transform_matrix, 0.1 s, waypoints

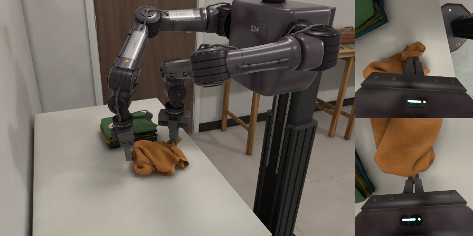R 522 -102 57, -7 4 -100, 17 99 3, 5. L 339 -121 67, 0 -5 -100, -84 55 -3, 4. Base. Camera 774 840 685, -38 -81 -44, -91 42 1
right matrix: -0.984 0.168 -0.066 0.522 0.165 0.985 0.041 -0.102 0.072 0.029 -0.997 0.057; gripper: 0.005
left matrix: -0.550 -0.835 -0.003 0.339 -0.834 0.549 -0.051 -0.121 0.045 -0.026 -0.999 0.067; gripper: 0.004
base: 0.000 0.000 0.000

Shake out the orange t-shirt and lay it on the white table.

right matrix: -0.948 0.316 -0.026 0.522 0.312 0.945 0.094 -0.085 0.054 0.081 -0.995 0.104; gripper: 0.000
left matrix: -0.513 -0.858 -0.007 0.343 -0.853 0.511 -0.103 -0.096 0.092 -0.047 -0.995 0.113; gripper: 0.000
